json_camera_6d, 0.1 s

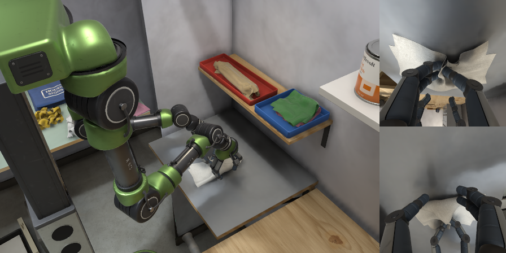R 143 171 1399, 7 76 64, -88 35 -33, 53, tips 0 -35 146, 12 34 147, -12 35 147. L 88 138 1493, 28 92 27, 86 -37 36, 0, tips 0 6 145, 12 -8 146, -12 -10 146. Base. Camera 1997, -7 -76 -64
{"right": {"position": [0.143, 0.171, 1.399], "rotation": [0.476, 0.542, -0.693, -0.877, 0.353, -0.326], "gripper": 0.053, "thumb": [0.000, -0.035, 0.146], "index": [0.012, 0.034, 0.147], "middle": [-0.012, 0.035, 0.147]}, "left": {"position": [0.088, 0.138, 1.493], "rotation": [-0.429, -0.135, 0.893, 0.858, -0.370, 0.356], "gripper": 0.000, "thumb": [0.000, 0.006, 0.145], "index": [0.012, -0.008, 0.146], "middle": [-0.012, -0.010, 0.146]}, "base": [0.000, 0.000, 0.000]}

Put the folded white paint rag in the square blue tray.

{"right": {"position": [0.141, 0.168, 1.402], "rotation": [0.491, 0.541, -0.683, -0.869, 0.357, -0.342], "gripper": 0.053, "thumb": [0.000, -0.035, 0.145], "index": [0.012, 0.034, 0.147], "middle": [-0.012, 0.035, 0.147]}, "left": {"position": [0.088, 0.138, 1.494], "rotation": [-0.429, -0.135, 0.893, 0.858, -0.370, 0.356], "gripper": 0.000, "thumb": [0.000, -0.009, 0.137], "index": [0.012, 0.004, 0.141], "middle": [-0.012, 0.003, 0.141]}, "base": [0.000, 0.000, 0.000]}
